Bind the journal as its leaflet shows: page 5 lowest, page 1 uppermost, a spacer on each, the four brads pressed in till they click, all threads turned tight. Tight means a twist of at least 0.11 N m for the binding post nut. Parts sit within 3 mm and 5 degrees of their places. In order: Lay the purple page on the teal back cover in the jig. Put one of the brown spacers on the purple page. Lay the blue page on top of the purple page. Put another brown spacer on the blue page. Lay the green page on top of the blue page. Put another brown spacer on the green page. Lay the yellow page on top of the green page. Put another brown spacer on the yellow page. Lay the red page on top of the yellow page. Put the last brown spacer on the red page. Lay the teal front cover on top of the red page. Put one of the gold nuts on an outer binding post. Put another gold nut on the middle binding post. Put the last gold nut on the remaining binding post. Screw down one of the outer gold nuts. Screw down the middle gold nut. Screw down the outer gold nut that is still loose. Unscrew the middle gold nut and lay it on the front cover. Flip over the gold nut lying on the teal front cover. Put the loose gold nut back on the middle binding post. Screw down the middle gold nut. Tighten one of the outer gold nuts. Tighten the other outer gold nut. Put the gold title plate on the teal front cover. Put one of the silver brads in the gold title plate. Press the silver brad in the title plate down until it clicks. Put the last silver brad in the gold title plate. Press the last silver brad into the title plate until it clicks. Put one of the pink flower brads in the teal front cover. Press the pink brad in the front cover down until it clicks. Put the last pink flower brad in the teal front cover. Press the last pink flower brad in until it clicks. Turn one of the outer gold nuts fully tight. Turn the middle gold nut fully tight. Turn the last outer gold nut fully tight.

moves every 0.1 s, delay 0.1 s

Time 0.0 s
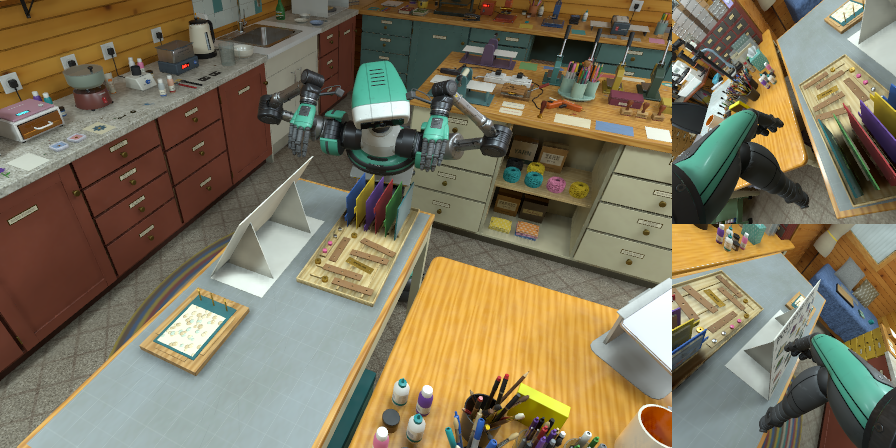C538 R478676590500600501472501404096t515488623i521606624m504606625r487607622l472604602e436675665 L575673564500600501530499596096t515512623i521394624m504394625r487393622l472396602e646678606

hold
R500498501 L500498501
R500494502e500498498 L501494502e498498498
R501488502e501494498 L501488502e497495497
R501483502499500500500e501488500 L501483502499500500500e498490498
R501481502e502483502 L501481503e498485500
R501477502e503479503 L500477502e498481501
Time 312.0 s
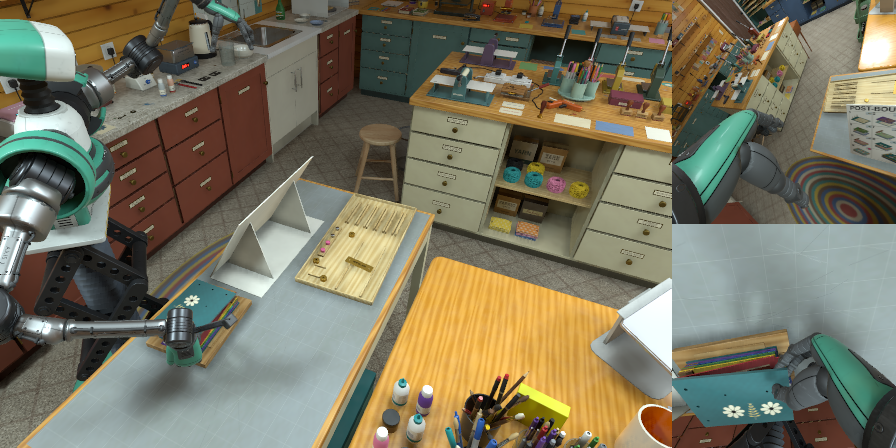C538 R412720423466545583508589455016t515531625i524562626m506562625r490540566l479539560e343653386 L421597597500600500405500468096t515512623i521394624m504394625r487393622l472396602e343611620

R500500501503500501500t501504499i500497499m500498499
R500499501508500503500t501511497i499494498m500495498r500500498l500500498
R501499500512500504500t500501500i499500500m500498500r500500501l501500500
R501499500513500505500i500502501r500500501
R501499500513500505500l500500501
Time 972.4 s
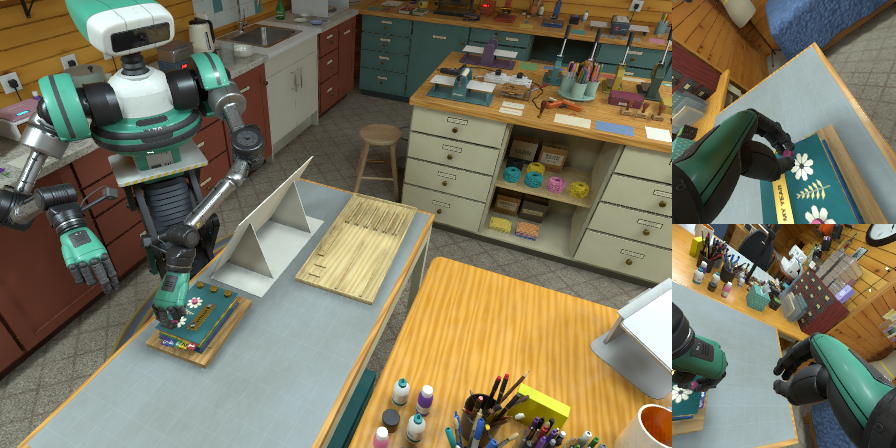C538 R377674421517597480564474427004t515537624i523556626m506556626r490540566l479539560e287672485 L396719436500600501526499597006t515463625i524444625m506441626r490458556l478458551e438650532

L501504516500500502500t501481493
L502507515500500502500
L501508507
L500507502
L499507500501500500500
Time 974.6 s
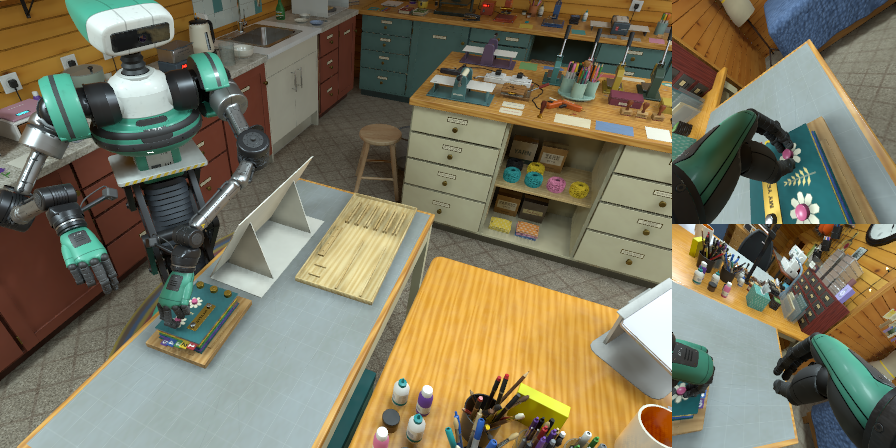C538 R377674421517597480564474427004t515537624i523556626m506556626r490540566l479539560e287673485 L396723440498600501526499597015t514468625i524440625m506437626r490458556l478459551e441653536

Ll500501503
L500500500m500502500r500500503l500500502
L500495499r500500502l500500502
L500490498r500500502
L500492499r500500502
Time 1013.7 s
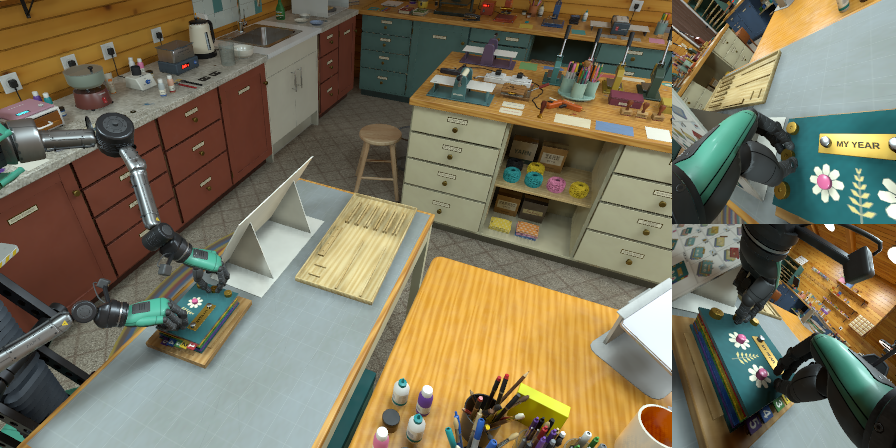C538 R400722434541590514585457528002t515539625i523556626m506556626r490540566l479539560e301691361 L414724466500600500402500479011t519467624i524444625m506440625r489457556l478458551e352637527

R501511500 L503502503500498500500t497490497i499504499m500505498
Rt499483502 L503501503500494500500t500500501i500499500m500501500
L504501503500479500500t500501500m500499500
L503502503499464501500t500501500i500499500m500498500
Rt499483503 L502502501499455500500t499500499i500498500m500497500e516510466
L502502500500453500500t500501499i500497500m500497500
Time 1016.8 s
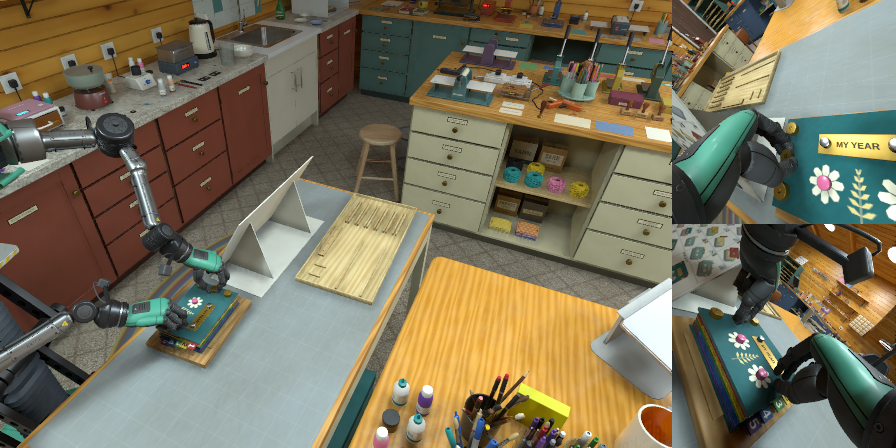C538 R400722434541590514585457528002t515539624i523556626m506556626r490540566l479539560e301691361 L414725466500600500402500479010t519467623i524444625m506441625r490457556l478458550e352637527

L503500503500475500500t500501500i500499500m500499500
L502501503499456500500t500501500i500498500m500498500e515509470
Rt500483502 L502502501499445500500t499501500i500498500m500497500
Rt500483502 L502502501500442500500t499501500i500498500m500497500
L501502500500442501500t498504500i500493500m500494500r500501502l501500501e513516453
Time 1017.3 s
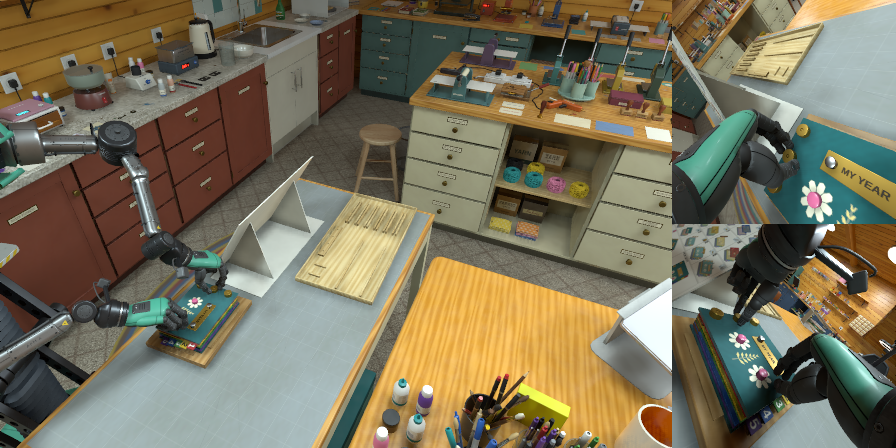C538 R400722434541590514585457529002t515539624i523556626m506556626r490540566l479539560e301691361 L415724467500600499425500434017t520471624i523441625m506439625r490457556l478459551e356640518

L500502500500446501500t495497500i500502500m501503500r500502511l501502508
L501503500500463501500t496495500i500504500r500502510l501502508
L501505500500481501500i500505500
L502505501t499500500i500501500m500501500
L501504501500501500500t501491498i499504499m499504498r500500499l501500500
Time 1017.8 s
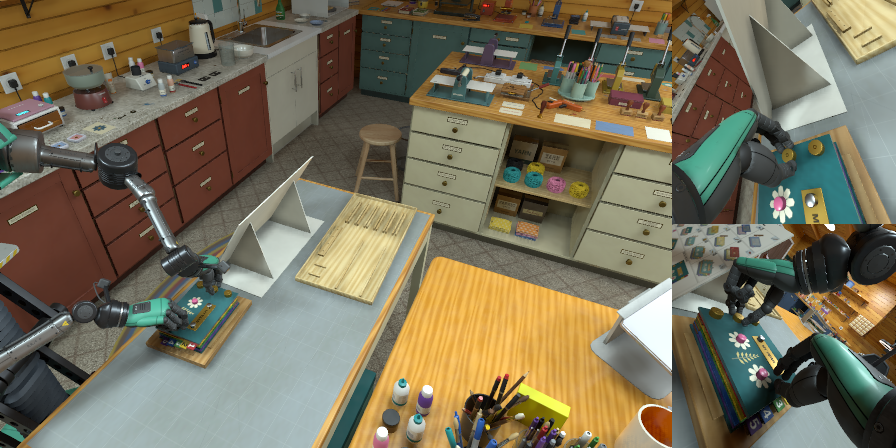C538 R400722434541590514586457529003t515538623i523556626m506556626r490540566l479539560e301691361 L415724467500600500488500401016t515470625i524440626m507439626r490460566l478461559e360647502

Rt500484504 L502504501500514500500t502483495i498508497m499509496r500500497l501500497
L502503500501527500500t503477492i498511496m499511495e499490517
L503503501501535500500i498511495r500500497
L503503501500537501500t501478492i498512495m500511495r500500497l501500497
L503503501500537501500
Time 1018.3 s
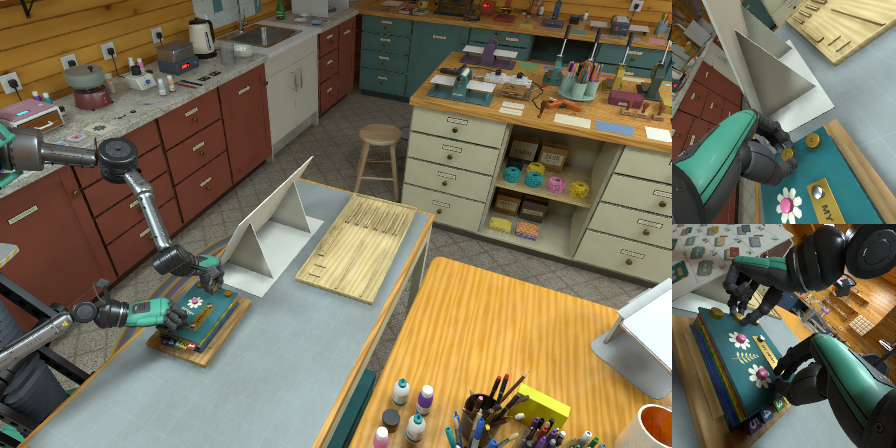C538 R400722434541590514585457528002t515539624i523556626m506556626r490540566l479539560e301691361 L414724467500600500461500408012t518468624i524441625m506441625r490460563l479461557e359644508

L503503501500536500500t497479492i498512496r500500497e494488524
L503503501500536500500m500509496r500499497l500500498
L503503501500536500500
L502503502500536500500t493480493i498509497r500499498l500499498
L502503503500534500500e490490521
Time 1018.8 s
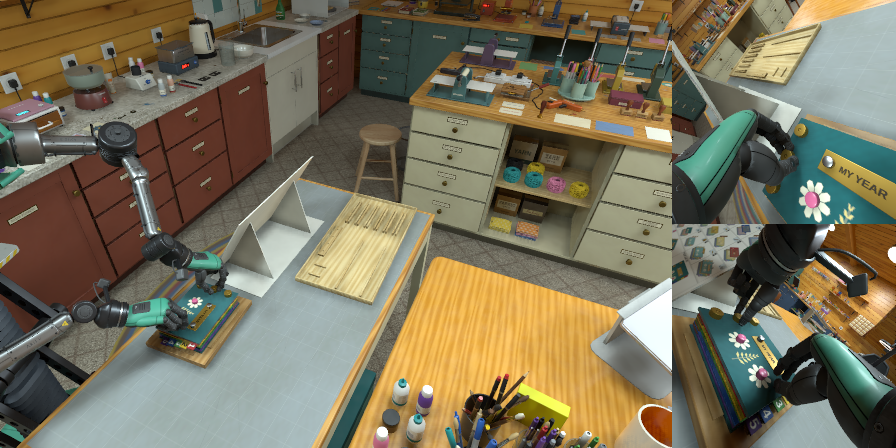C538 R400722434541590514585457528002t515539624i523556626m506556626r490540566l479539560e301691361 L415725466500600500414500448009t521466623i523445624m506441625r490459558l479461553e355639521

L501503504501522501500t492482493i499505498m500512495r500499498
Rt499484503 L502503505
L502503505500501500500t490484493m499513494l500499499
Li500503499r499499499
hold
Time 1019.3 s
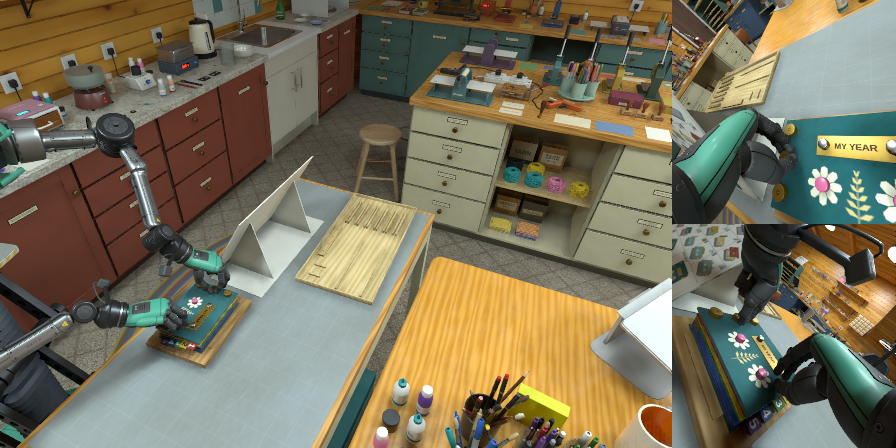C538 R400722434541590514586457528002t516539624i523556626m506556626r490540566l479539560e301691361 L414725465500600500402500479004t521463623i523448623m507440625r490458556l479460551e352637527

Rt498484503 Lt489486494i500501500l500499500
L502503507500498501500t494493498m500507497
L502501507501496501500t501500500i499500500m501500500r501500500l500501500
L502501507500486501500t500501500i500499500m500499500l500501500
L502501506500470501500t499501500i500498500m500499500
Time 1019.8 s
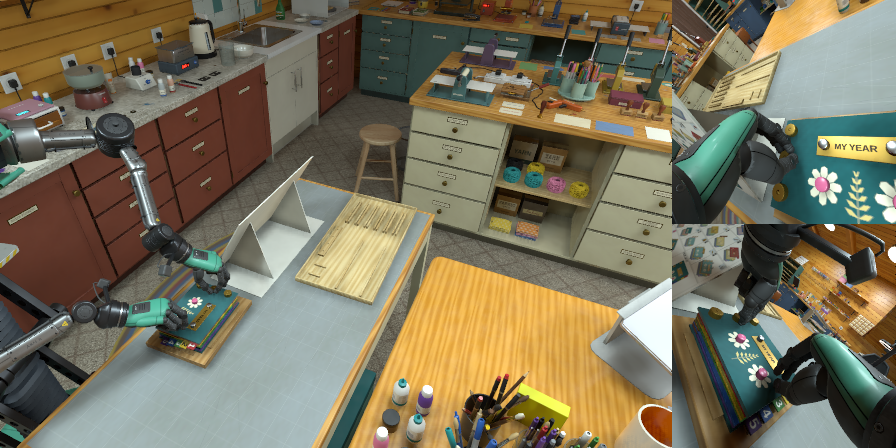C538 R400722434541590514586457528002t515539624i523556626m506556626r490540566l479539560e301691361 L414724466500600500403500477006t522464623i523447624m506438626r490458556l478459551e352637527

L502502505500457500500t498501499i500498499m499499499e515509470
L502502504500451500500t498502499i500499499m500498499e516510464
L501502503500451500500t495506500i500492500m500495500r499501504l501500501e514512462
L501502502500452501500t493507501i500489501l501501505
L501503501500461501500t494503501i500495501m500505500r500502509l501502508
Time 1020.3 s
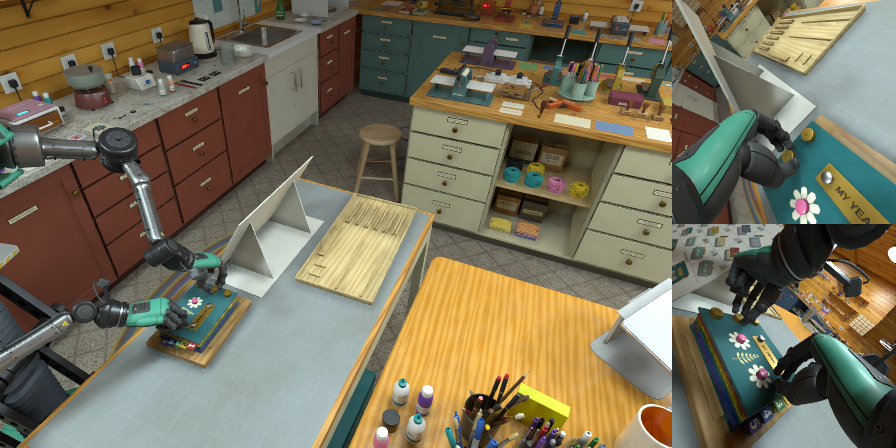C538 R400722434541590514585457529002t515539624i523556626m506556626r490540566l479539560e301691361 L414724467500600500444500417019t520471623i523440624m506434625r490458558l478459552e357642515

L501505500500477501500i500496501m500505500r500501507
L502505500500491500500i500497501m500505500l500500504
L503504500500498500500m500505500
L503503500500505500500m500505500
L502503500500515501500t501495499i500503499m500502498
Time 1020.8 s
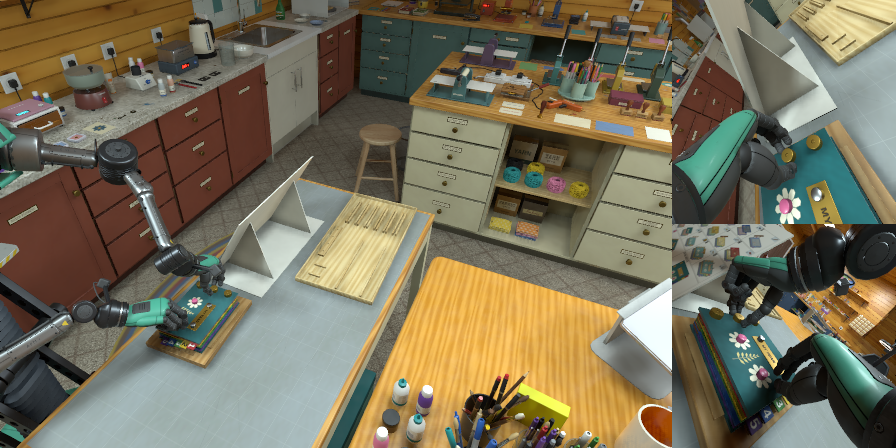C538 R400722434541590514585457529002t515539624i523556626m506556626r490540566l479539560e301691361 L414724467500600500470500405022t514473624i523432625m506440626r490460566l479461560e359646506

Rt500483504 L503504500500522500500t501486497i499507499m500505497r500500498l500500498e498491514
L503503500500525500500t502479494i499511497m500509495r500500497l501500497e498489516
Rt500483503 L503503501500526500500t501483495i499508498
L504503501500526500500t500483494i499506498m500511495r500500497l501499497
L504503501500526500500r500500497
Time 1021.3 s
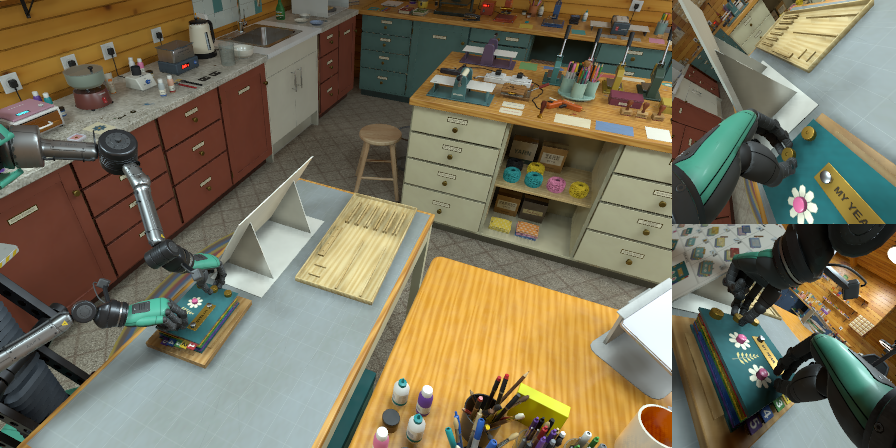C538 R400722434541590514585457528002t515540624i523556626m506556626r490540566l479539560e301691361 L414725467500600500437500422013t518467624i523439624m506441625r490460563l479461557e358642513

L504503501500526500500t497483494l500500498
L504503501500526500500r500500497l500500498
L504503501500526500500t494483494i500503499l500500498e494490515
L504503501500526500500
L503503502501526501500t493483493r500499498l500499498
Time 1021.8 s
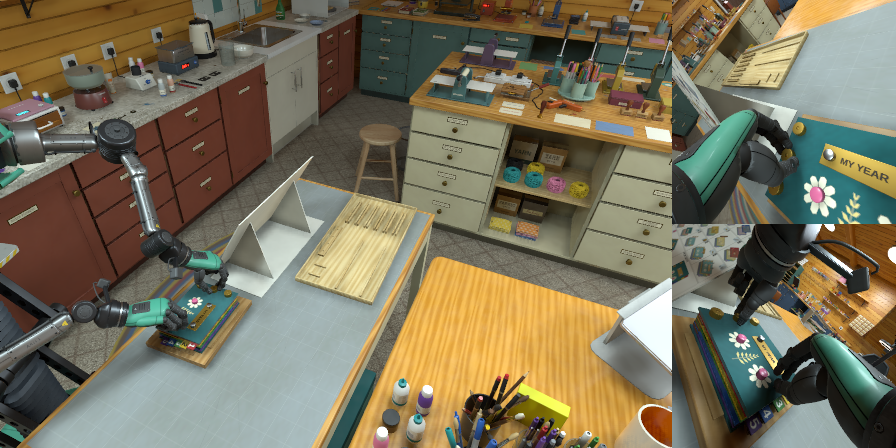C538 R400722434541590514585457528002t515539624i523556626m506556626r490540566l479539560e301691361 L414725467500600500410500457012t521467624i523440624m506441625r490460559l479460553e354639523

L503503502501520500500
Rt499482503 L504503501500511500500t492483494m499509496r500499498
L504503501
hold
Lt492483493r499499499l500499499
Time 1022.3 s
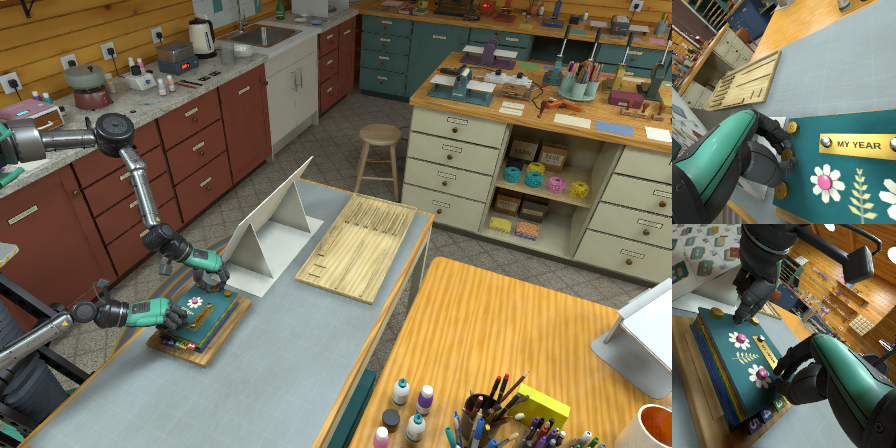C538 R400722434541590514585457528002t515539624i523556626m506556626r490540566l479539560e301691361 L414725466500600500402500478012t519468623i523441623m505441625r490459557l478459551e352637527

Lt494487496i500501500m500507497r500499499
L503503503500498500500t498496499m500503499r500499500l500500501
L503502503500496500500t501500500i500499500m500499500r500501501l500501501
Lt500501500i500498500
L503501502t500501500i500497500m500498500
L503496501t499502500i500497500m500498500
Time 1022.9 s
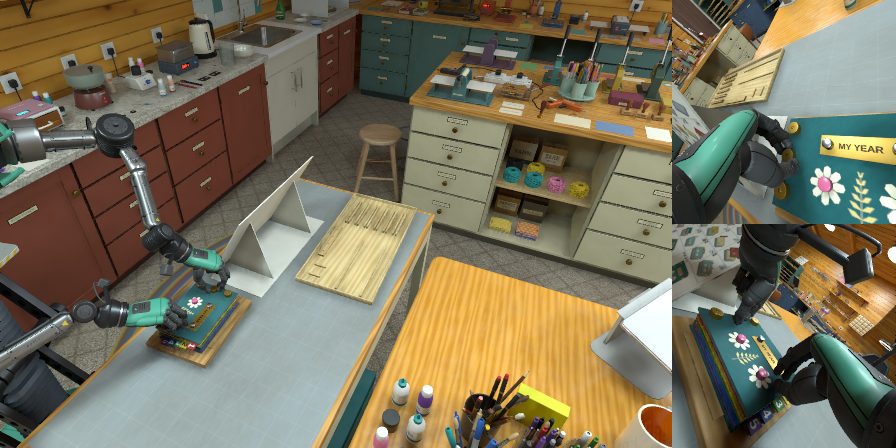C538 R400722434541590514585457528003t515539624i523556626m506556626r490540566l479539560e301691361 L414724467500600500403500475016t520470624i523439624m505440625r490459557l478459552e352637527

L505490500t499503500i500497500m500496500
L512490496t499503499i500499500
L520495492t498502500i500499501m500495500r500500502l501500502
L526500489t497501500i500497501m501496500e513498479
Rt500483503 L526501489500496501500t497501501i501496501r500501505l501501505
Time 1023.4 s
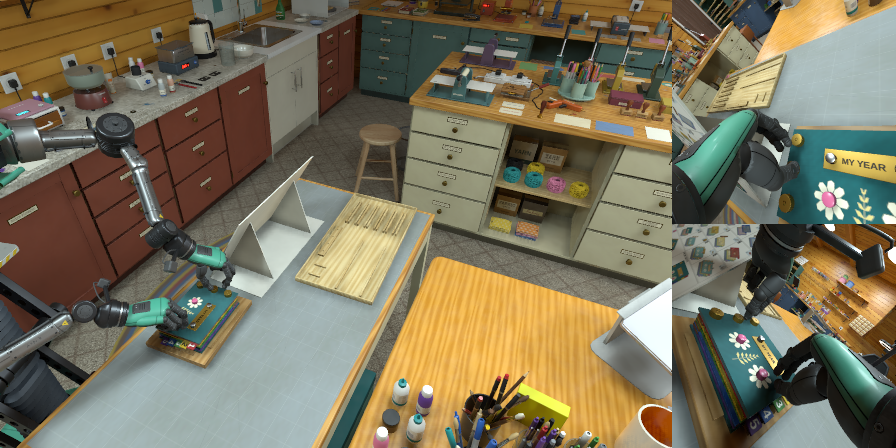C538 R400722434541590514585457529003t515539624i523556626m506556626r490540566l479539560e301691361 L419720465500600500403500475024t518474624i523436624m505434625r490459558l478459553e353636526

L518501493500478500500l500501503
L508502497499458500500m500499500l500500503e515509462
L502503500499445500500t499500500r500500502l500500502e515512454
L501502500500442500500i500499500r500500502
L500502500500442500500r500500502
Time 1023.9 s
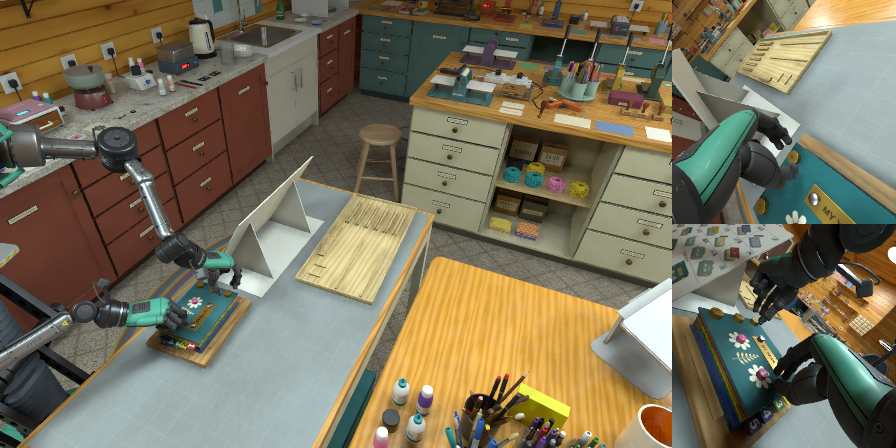C538 R400722434541590514585457529002t515539624i523556626m506556626r490540566l479539560e301691361 L425720462500600499432499426028t516475624i524433625m506432625r490460563l478460558e360639510

L500502500500446500500r500500502l500500501
L500503501500464501500r500500502
L500503501501485501500
hold
Ll501501501
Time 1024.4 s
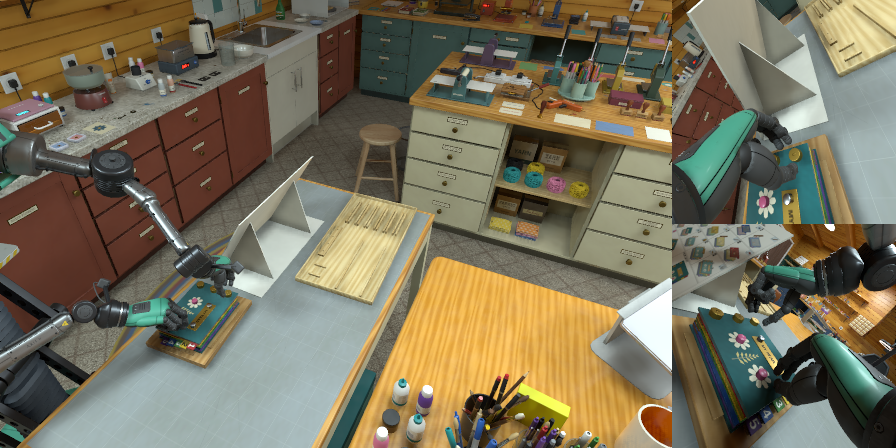C538 R400722434541590514585457528003t515539624i523556626m506556626r490540566l479539560e301691361 L424720462500600500487500401028t515474624i524432625m506432625r490460566l478460559e362646492

hold
hold
hold
L504503500
hold
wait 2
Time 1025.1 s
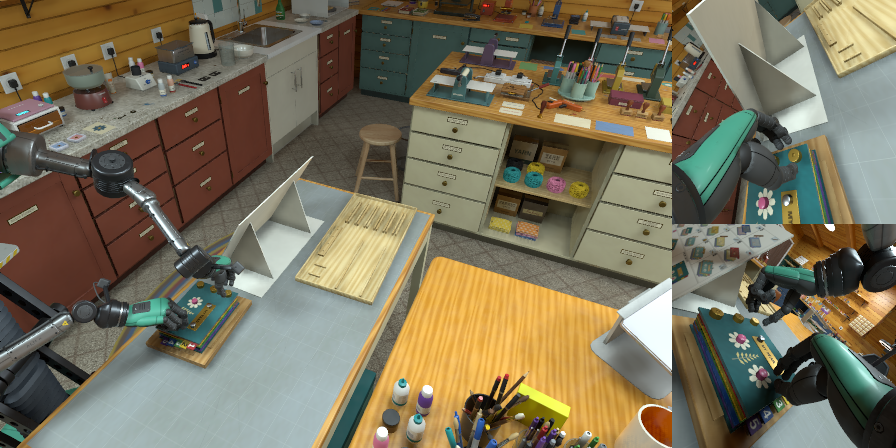C538 R400722434541590514585457529003t515539624i523556626m506556626r490540566l479539560e301691361 L425720462500600500487500401028t515474624i524432625m506432625r490460566l479461560e362646491

L504506501
L506509501e500499493
L505512500e499500492
L504511500
hold
hold
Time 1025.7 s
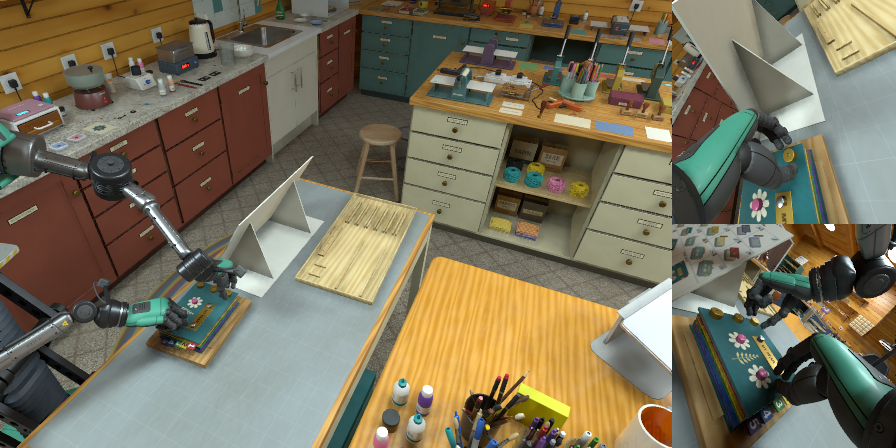C538 R400722434541590514585457529003t515539624i523556626m506556626r490540566l479539560e301691361 L426723462500600500487500401028t515474624i524432625m506432625r490460566l479461560e362646489

L503503501
Lt500495500i500503500m500504500
hold
Li500504500m500504500
Lt500496500i500504500m500505500
